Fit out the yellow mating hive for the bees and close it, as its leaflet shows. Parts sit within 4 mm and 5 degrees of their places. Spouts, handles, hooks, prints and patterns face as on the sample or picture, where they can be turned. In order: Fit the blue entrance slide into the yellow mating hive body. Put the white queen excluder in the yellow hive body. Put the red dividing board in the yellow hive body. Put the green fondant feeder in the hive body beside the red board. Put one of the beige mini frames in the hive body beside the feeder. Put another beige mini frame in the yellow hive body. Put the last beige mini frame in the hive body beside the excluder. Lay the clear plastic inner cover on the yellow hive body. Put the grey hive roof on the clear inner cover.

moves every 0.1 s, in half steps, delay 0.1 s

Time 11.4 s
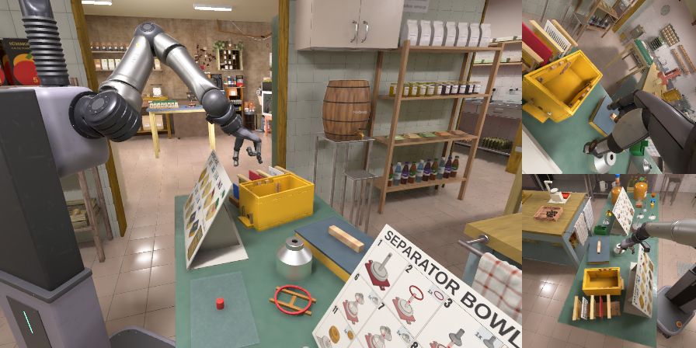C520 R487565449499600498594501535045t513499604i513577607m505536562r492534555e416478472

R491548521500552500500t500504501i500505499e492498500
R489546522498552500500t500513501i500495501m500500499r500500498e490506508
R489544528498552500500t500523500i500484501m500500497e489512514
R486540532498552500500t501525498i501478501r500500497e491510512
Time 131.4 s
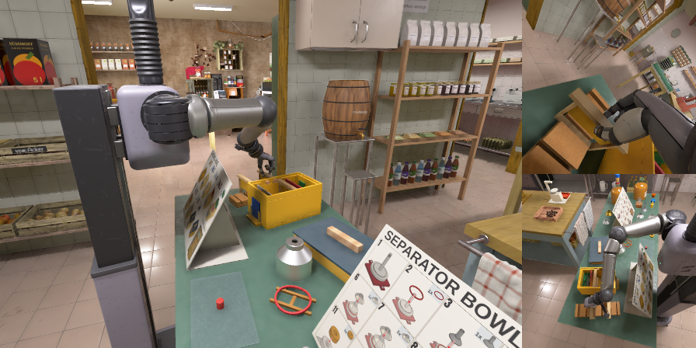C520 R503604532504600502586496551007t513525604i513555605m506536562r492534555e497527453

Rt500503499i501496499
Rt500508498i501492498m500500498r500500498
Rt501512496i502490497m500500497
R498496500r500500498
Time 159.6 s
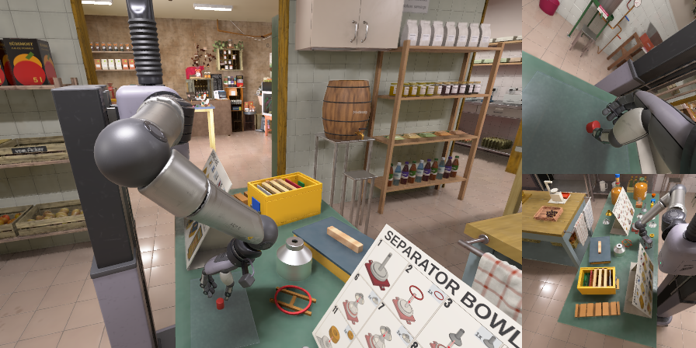C520 R470620374498600501404498529025t513521605i517558605m503558606r490558602e453525338

R501534502i500495500m500494500r500495500
R500526502t500505500i500493500m500494500r500495500
Rt500500499i500493500m500494500r500495500
R500506502t500501499i500498499m500498499r500494500
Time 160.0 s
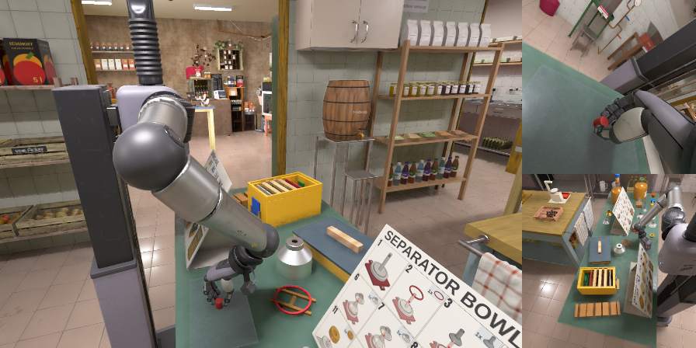C520 R471625374497600500404497529013t513526605i517553606m503551606r490552602e458527338

Rt500506498i500497498r500494500
Rt501512497i500496498m500499499
hold
R501488502t501509498i500495499
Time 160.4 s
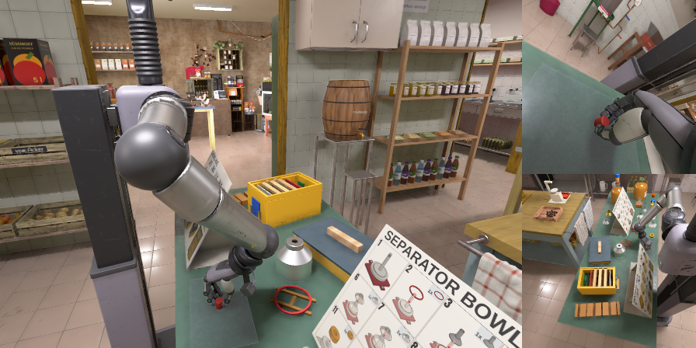C520 R471625374497600500404497529011t513527604i518552605m503550605r490546602e459527339

R501464502i500494498
R517434506500504500500m500497499
R542408512500508500500
R563390519500512500500
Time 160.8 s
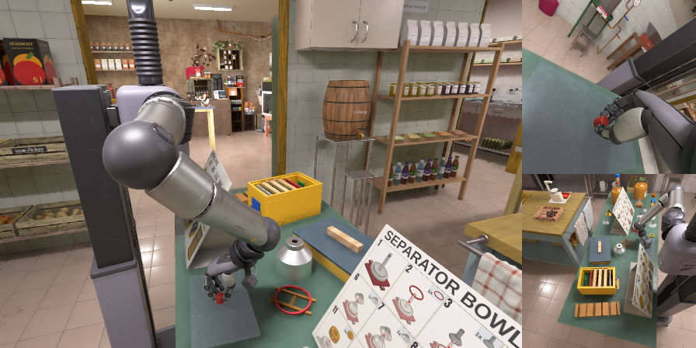C520 R472619374497600500405497530011t513527604i518552605m503550606r490545602e456526338

R577384522498514500500
R583386523498516500500
R582396525498516500500
R589416531499518498500
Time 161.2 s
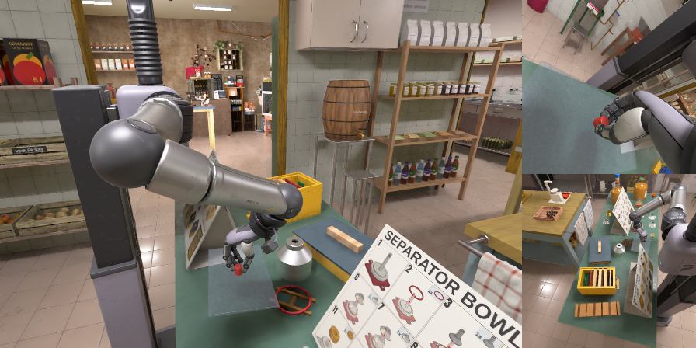C520 R484601377498600500407498538011t513527604i518552605m503550606r490545602e452526337

R604440540499522498500
R618460550499526498500
R626472558499530498500
R626480568499532498500
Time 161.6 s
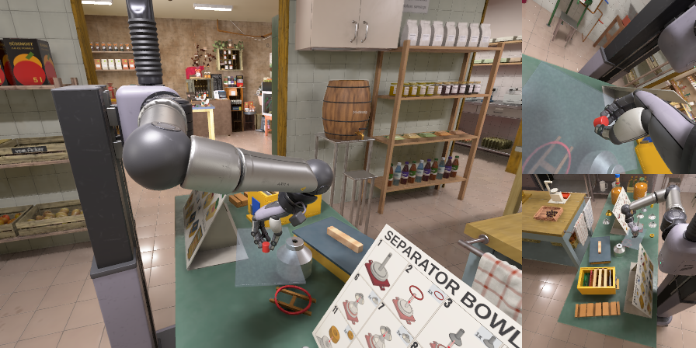C520 R501592383499600499413499549011t513527604i518552605m503550606r490545602e461527339

R624484576499536498500
R617486587499538496500
R611486596497540495500
R599486605497540495500
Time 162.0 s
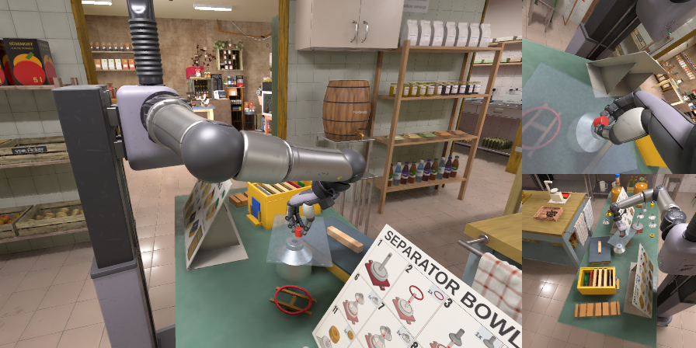C520 R521590395500600499424501565011t513527604i518552605m503550606r490545602e478527346

R588486617497542495500
R571486625499544496500
R555486634499544496500
R537486640499544496500
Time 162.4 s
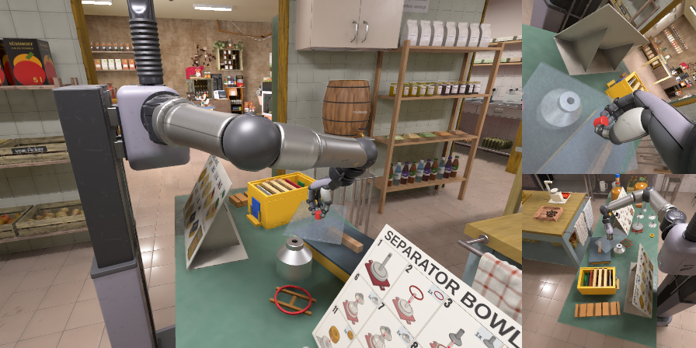C520 R535588413501600497441503581011t513527604i518552605m503550606r490545602e492527355

R520486644497542495500e547498552
R503486646497542495500e542498551
R488486649499540496500e539498552
R474488648499538496500
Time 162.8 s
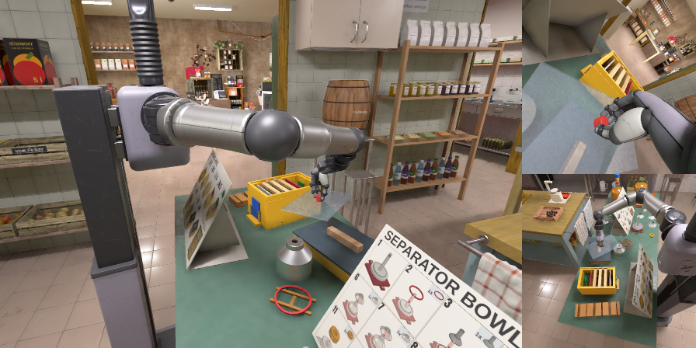C520 R539586436502600495462506592011t513527604i518552605m503550606r490545602e500526365

R462492645501536496500
R453494641501534496500
R443496639500532498500e535482572
R438494635499532498500e534478582
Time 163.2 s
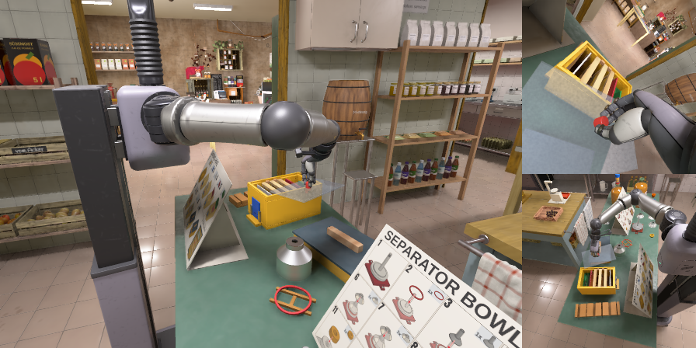C520 R534585459502600494481507598011t513527604i518552605m503550606r490545602e506524374

R432494634499530498500e532476592
R432496624500528498500
R435500610500524498500
R446512584500518498500
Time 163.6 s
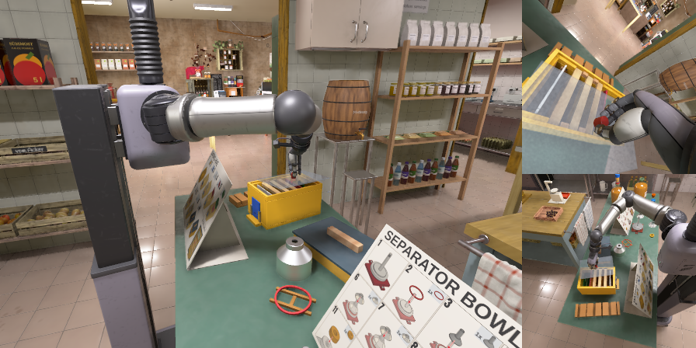C520 R524584480502600492497508600011t513527604i518552605m503550606r490545602e512520389

R463528553500512498500
R479534528
hold
R495512503
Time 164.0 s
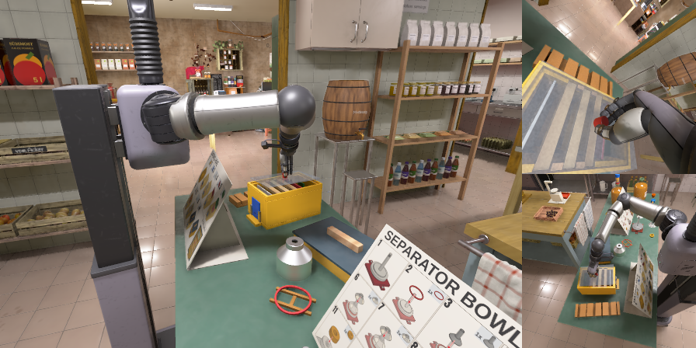C520 R519589489503600492504508600011t513527604i518552605m503550606r490545602e514518399

hold
hold
hold
hold
hold
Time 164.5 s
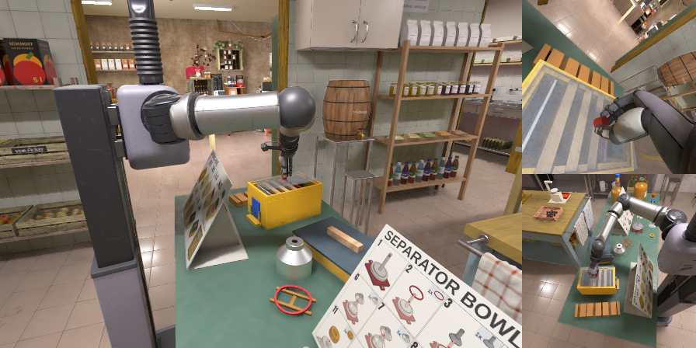C520 R519590489503600492504508600011t513527604i518552605m503550606r490545602e514519400

hold
R496496499
hold
Rt502509497i499494498m501497498
hold
R498498501
hold
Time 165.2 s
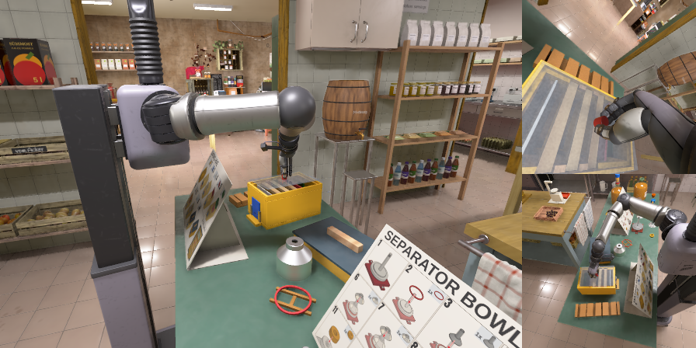C520 R518590489503600492504508600011t513527604i518552605m503550605r490545602e514519399

hold
R498502501
R500508502
R500512502500498500500
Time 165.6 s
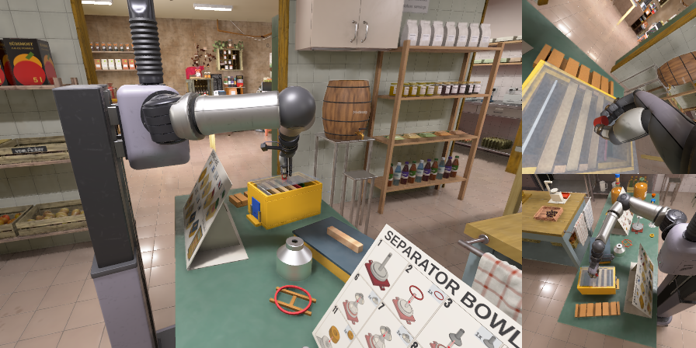C520 R518590489503600492504508600011t514527604i518552605m504550605r490545602e514519400

R501510504
R503506507500498498500
R498504510501500496500
R493502511503500495500e501506506
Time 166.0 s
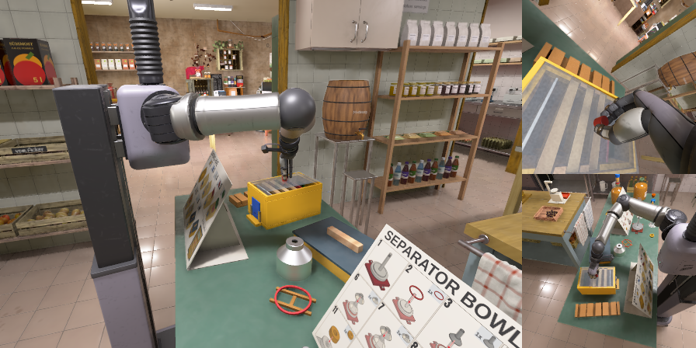C520 R519592489503600492503508600011t514527604i518552605m504550605r490545602e514520400

R494506507507500497500e500514498
R496508501510500502500
R499510498513500505500
R499512496515500508500
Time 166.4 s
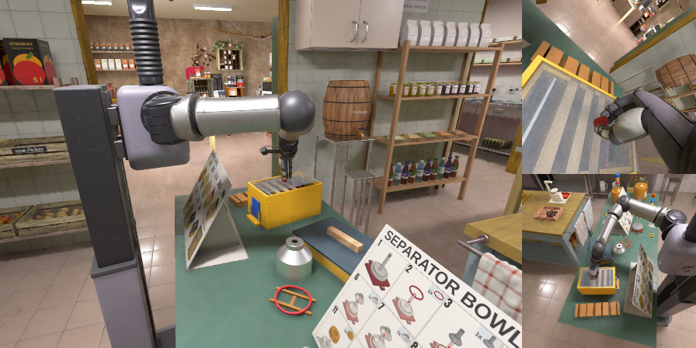C520 R519593491504600495503505600011t513527604i518552605m504550605r490545602e514521400

R501510496513500507500
hold
Rt500509498m500498500
hold
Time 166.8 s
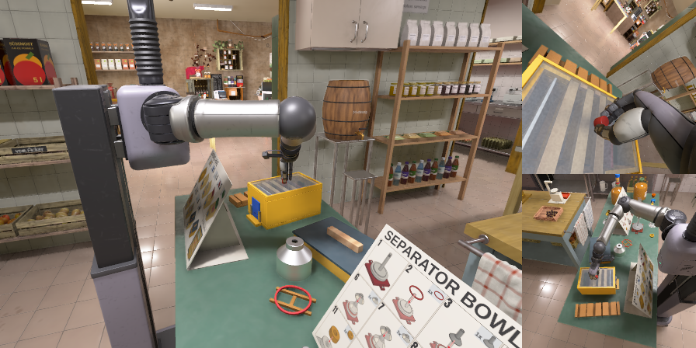C520 R519594490500600502503498600011t513527604i518552605m504550605r490545602e514524397

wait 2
Rt500506498i499496499m500498499
Rt500502500i500499500m500499500
Rt500499500i500501500m500501500r500501500
R498500501t500498500i500502500m500503500r500503500
R498492501t500497500i500503500m500504500r500504500
R500482498500502500500t500501500i500499500m501500500r500501500
R508470483500508500500t500495500i500504500m500506500r500506500
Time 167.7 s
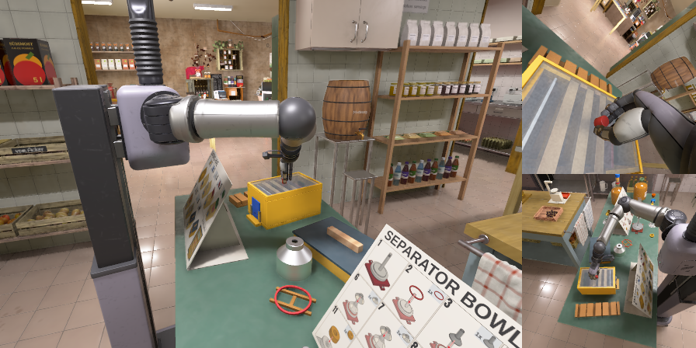C520 R519594490500600503503497600016t513525605i518555605m503553605r490548602e514524397

R519464463500516500500t500492500i500507500m500509500r500513500
R536478434498528500500i500508500e485490433
R550500409498538500500i500504500r500509500
R560518391498544500500
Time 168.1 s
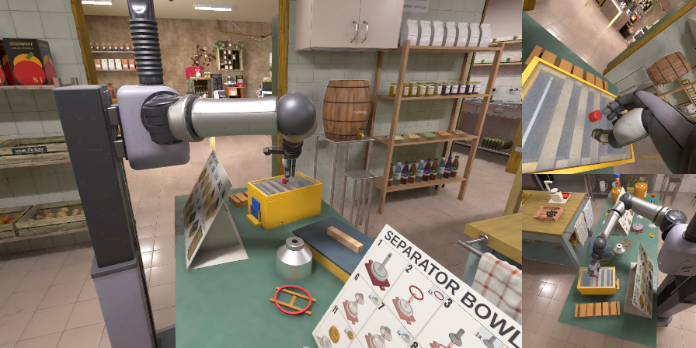C520 R522590485500600503511497599030t513518605i518561606m504561605r490559602e513521391

R564530383498548500500
R564534383498548501500
R565538382498550501500
R566540382498550501500
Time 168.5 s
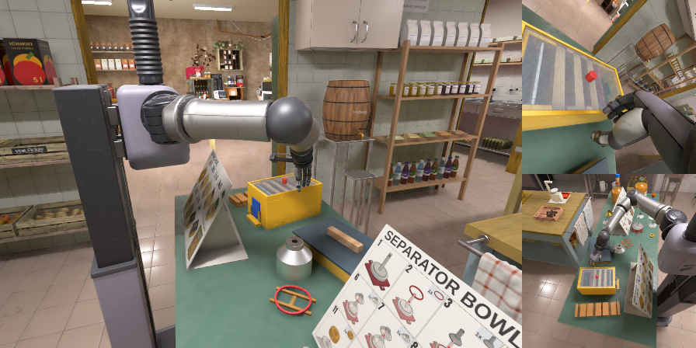C520 R532594467501600502535498593033t513517605i518562606m504562605r490562602e508523377

R566540382498550500500e460522433
R566538382498548500500
R566538382498548500500
R566538382498548500500
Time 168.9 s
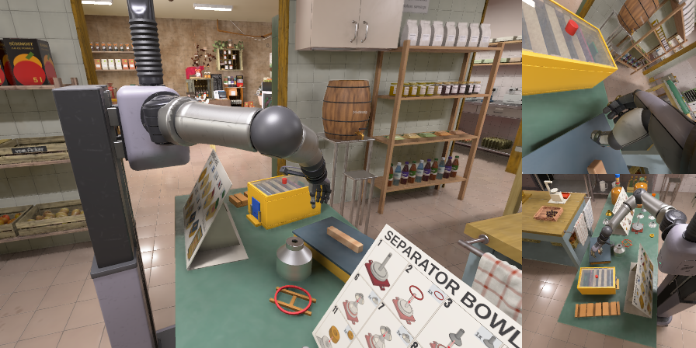C520 R543600448500600501560499580033t513517605i518562606m504562605r490563602e501526366

R564538383498548500500
R555534398498542500500
R543526420498534500500
R528516449498522500500
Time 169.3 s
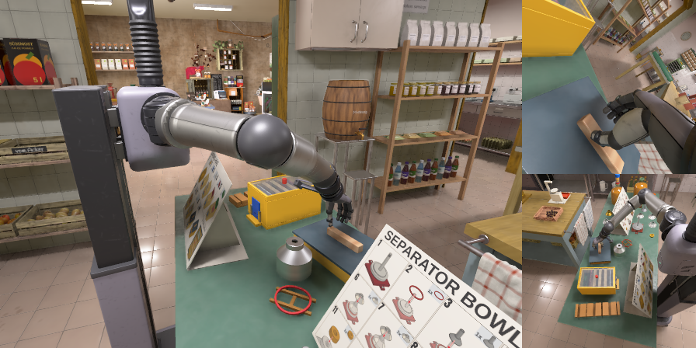C520 R553606429500600500578500562033t513517605i518562606m504562605r490563602e497528360

hold
hold
hold
hold
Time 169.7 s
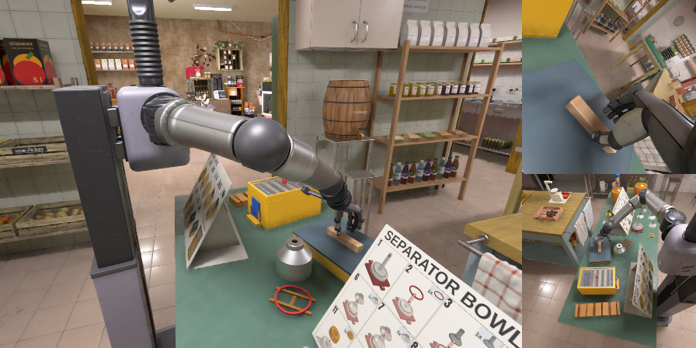C520 R557609423500600500584500554033t513517605i518562606m504562605r490563602e496529359

hold
R501508504
R501518504502500499500t500505500i500495500m500495500r500495500
R501530504t500506500i500494500
R499538504t500506500i500494500m500494500r500495500
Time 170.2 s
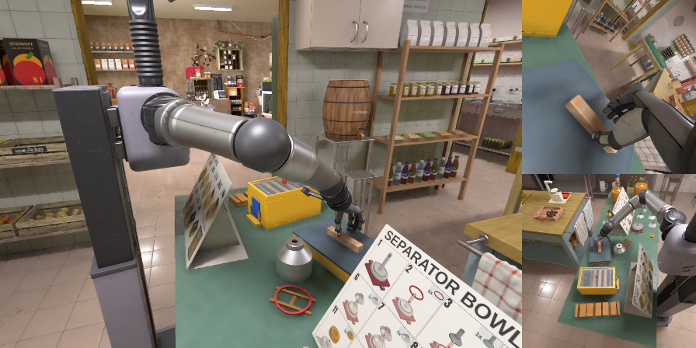C520 R557610423500600500584500554031t513518605i518561606m504561606r490561602e496529360

R500530502t500505500i500494500m500494500r500494500
Rt500499500i500494500m500494500r500494500
Rt500499500i500499500m500497500r500494500
Rt501510497i500495498m500498499r500495500
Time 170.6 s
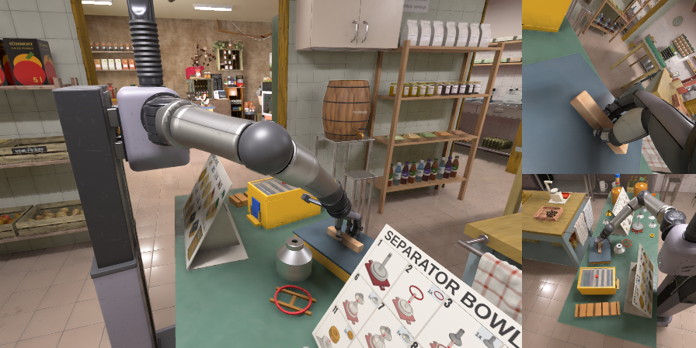C520 R558615423501600501584499554020t513522605i518554606m504554606r490554602e497531361

Rt502522493i499491496m500497498
Rt503528489i499487495m500495497r500495498
R500490502t502526490r500494498
R500472502m500494498
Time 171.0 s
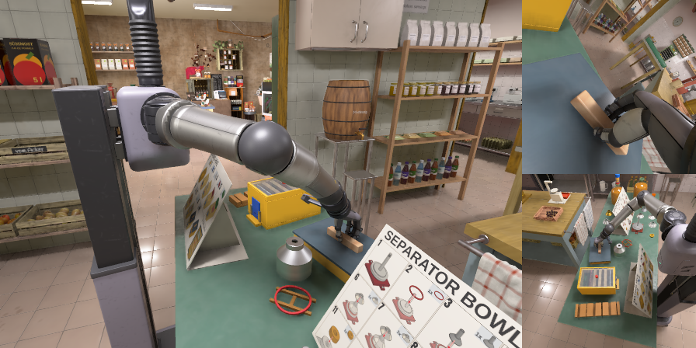C520 R557615423501600500584499554017t513523604i517553605m504553605r489552603e497531362

R500442502
R499410504i500486495r501495498
R497392503
R497390503
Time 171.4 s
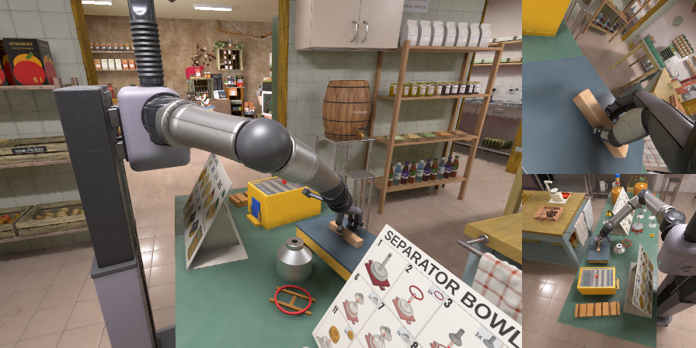C520 R558608423501600500584499554017t515524604i517553605m503552605r489550603e496528359

R491404510500494500500
R484420523500486500500
R476430542498474500500t499525491
R466432558500464500500e507492506
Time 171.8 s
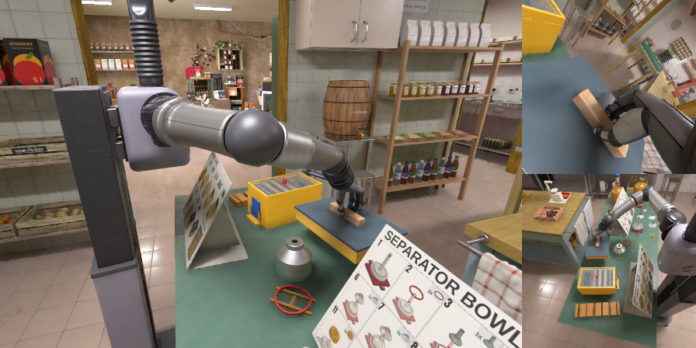C520 R557593424501600500583499556017t515524604i517553605m503552605r489550602e492525356

R459432571500456500500
R454434575500452502500
R453442579500450500500
R452456581500448500500
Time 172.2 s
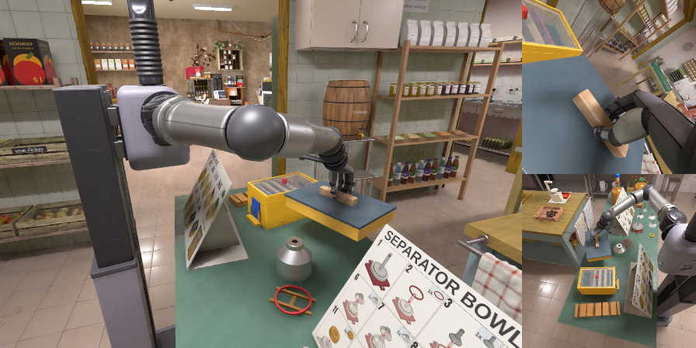C520 R551583434500600500569500573017t514524604i517553605m503552605r489550602e493523357

R452468581500448500500
R451478579500450500500
R451480579500450500500t498525490
R451480579500450500500
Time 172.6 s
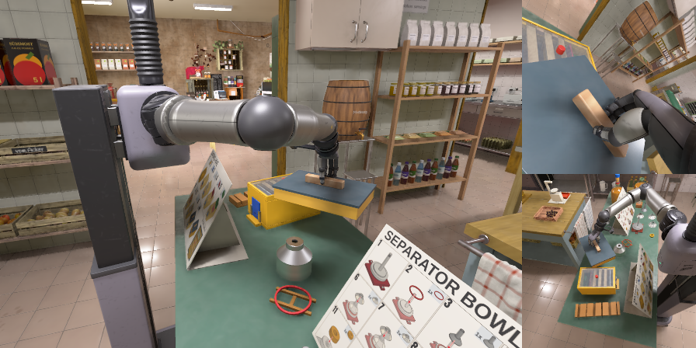C520 R544577447500600500545500589017t514524604i517553605m503552605r489550602e498520362

R453482579500448500500e535498551
R451484579500448502500
R451488579500450502500
R451490579500450500500
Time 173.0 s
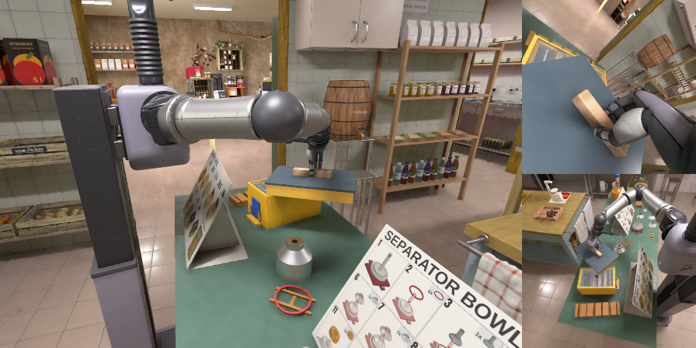C520 R537575459500600500518500598017t513524604i517553605m503553605r489551602e503519370

R450494581500450500500
R450500581500450500500
R451506579500450500500
R453512579500450500500e528522582
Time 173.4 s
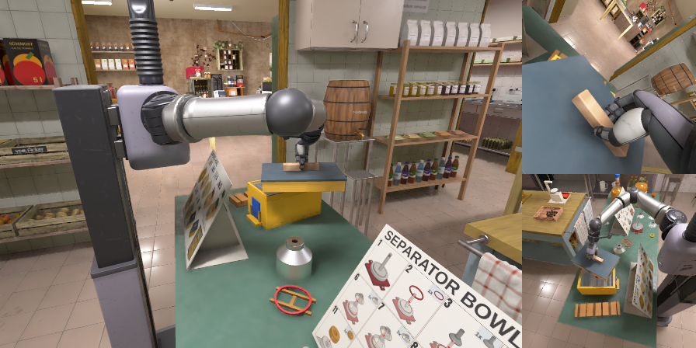C520 R529574472500600499490501600017t513524604i517553605m503553605r489551602e509519381

R453514577500450500500
R454516574502454500500
R461516563502460500500t498524490
R471520547500470500500
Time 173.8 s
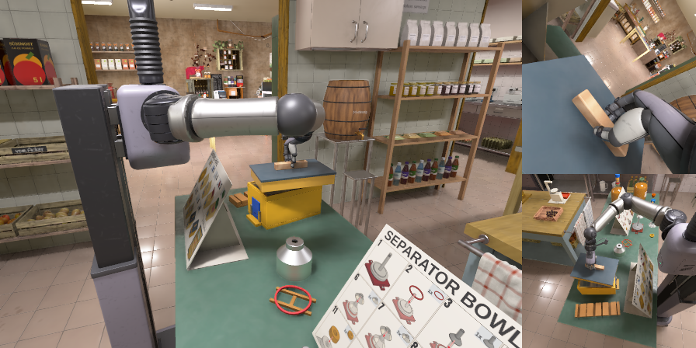C520 R522577484500600499463501593017t513524604i517553605m503553605r489551602e513522394

R479520530500480500500
hold
hold
hold
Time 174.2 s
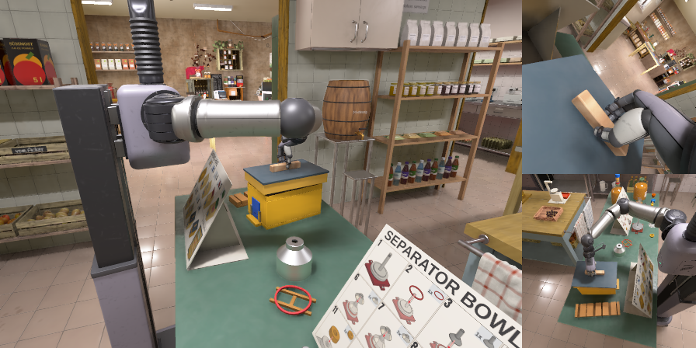C520 R519580490500600499451500587017t513524604i517553605m503553605r489551603e514525401

hold
hold
R498500500500496500500
R497504497502492500500
R497508497502492500500
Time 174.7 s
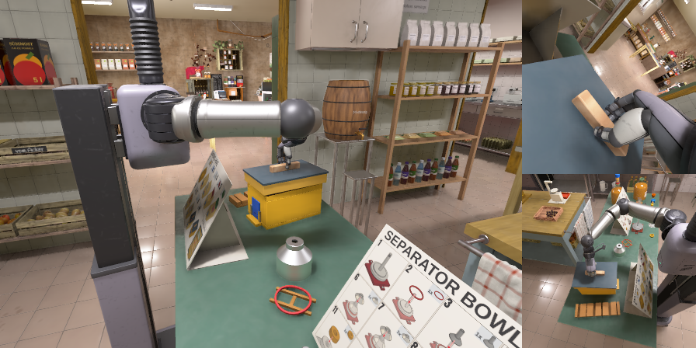C520 R519581491499600500449500586017t513524604i517553605m503553605r489551603e514525402

R496510499500494500500
R498512500
R496512501
R498512500
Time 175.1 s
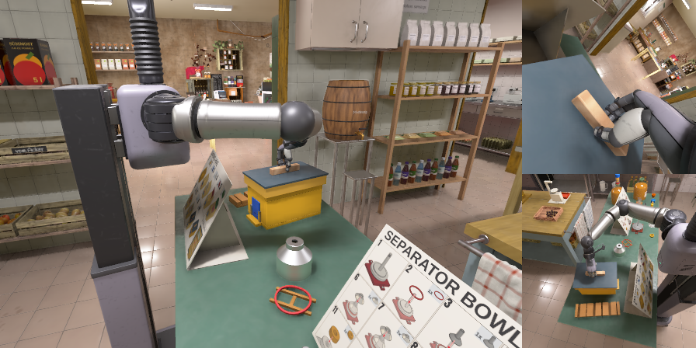C520 R519583490499600500447500585017t513524604i517553605m503553605r489551603e514526402

R498512500
R498512500
hold
hold
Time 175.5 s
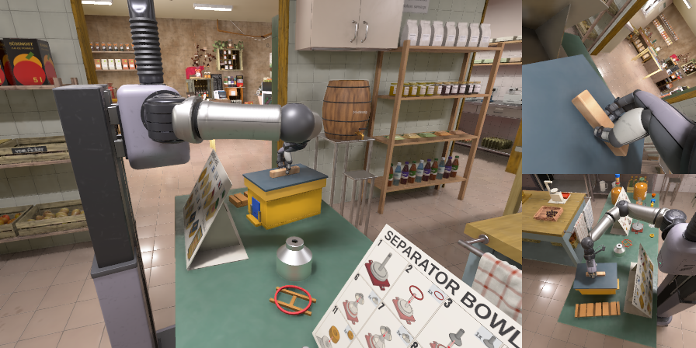C520 R519586490499600500447500585017t513524604i517553605m503553605r489551603e514527402

hold
R498502501t498514496i500493498m500497499r501497499
Rt500501500i500499500m500499500r500499500
Rt500499500i500501500m500501500r500501500
Rt500498500i500503500m500503500r500503500
R498500500t500497500i500504500m500504500r500504500
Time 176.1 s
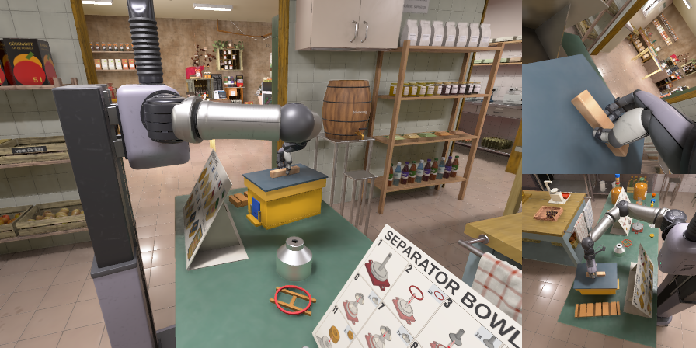C520 R519586490499600500447500585020t513521605i517554605m503553605r489552603e514527402

R498496501t500494500i500507500m500508500r500509500
R498484501t500496500r500509500
R496472499t500499500i500503500m500503500r500505499
R493448496t500492500i500509500m500509500r500510499e499480487
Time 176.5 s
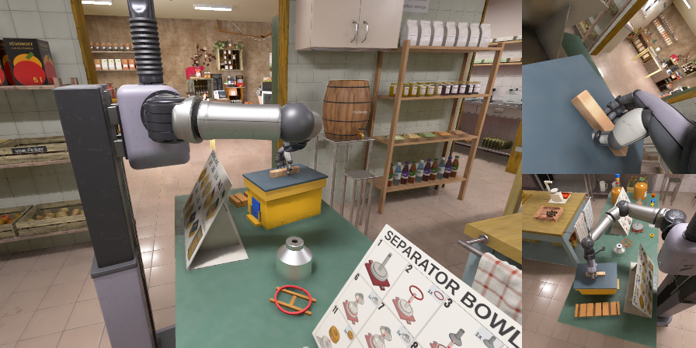C520 R519585490499600500447500585032t513517605i517561605m503561605r489561603e514527402

R486428489t500491500i500509500m500509500r500510500e498470481
R472416471m500508500e495462462
R459414456r500503500e490460444
R454428450e488470438
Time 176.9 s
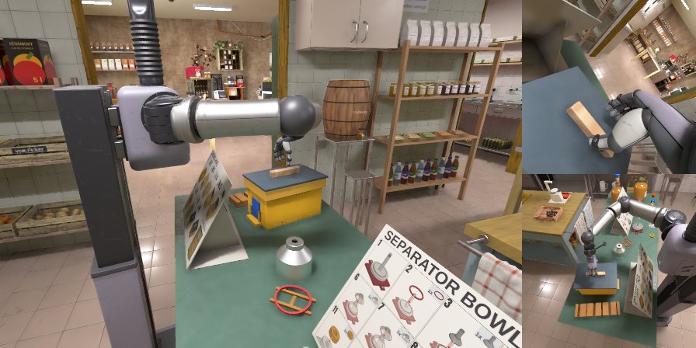C520 R516574488499600500447500585049t513509605i518570605m503570605r489571602e514523399

R459444458e489474452
R473466475e492484472
hold
R495494497
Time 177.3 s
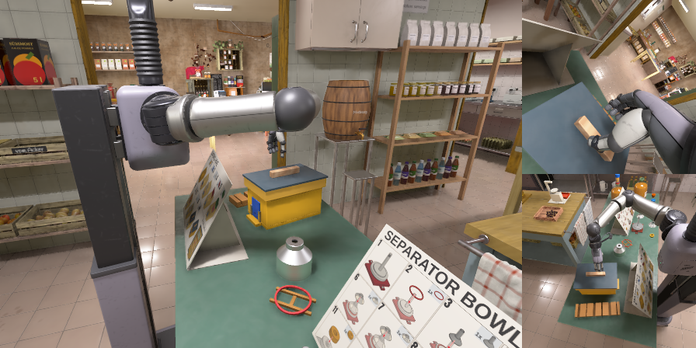C520 R510566481500600500447500585050t513508605i518570605m503571605r489571602e512518391

hold
hold
hold
hold
